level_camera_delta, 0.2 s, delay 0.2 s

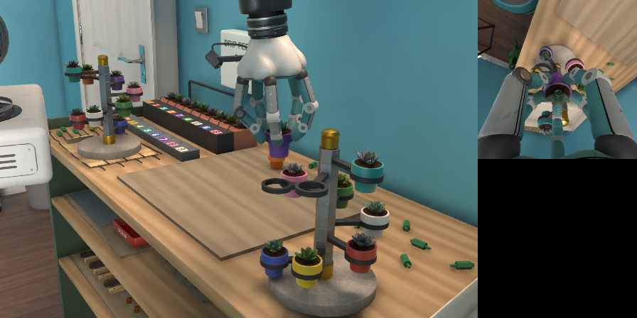R 63 241 825, 12 99 0, 98 -12 18, 39, tips 0 -27 146, 26 -8 146, 16 23 147, -16 22 147, -26 -8 146. Camera 504, 0 33 94, 100 0 0

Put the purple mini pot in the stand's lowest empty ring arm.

R495522468499504500485t500511495i486505494m492488494r509488494l512504495
